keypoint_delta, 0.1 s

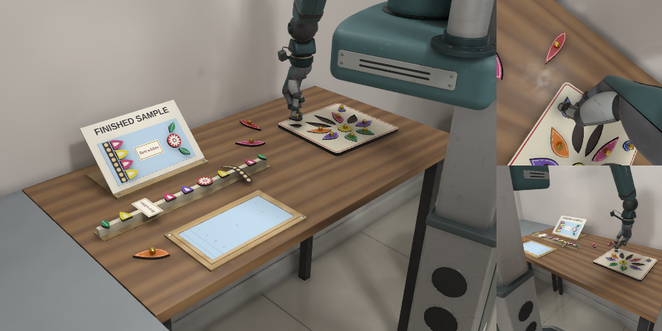R 149 629 1448, 30 80 -52, -40 60 69, 0, tips 45 45 119, 20 45 120, 5 40 64. Base. Camera 671, 0 48 88, 100 0 0

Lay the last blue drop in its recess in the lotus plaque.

R501504500500502501500501502t498501500i500500500m500500500 B500500500
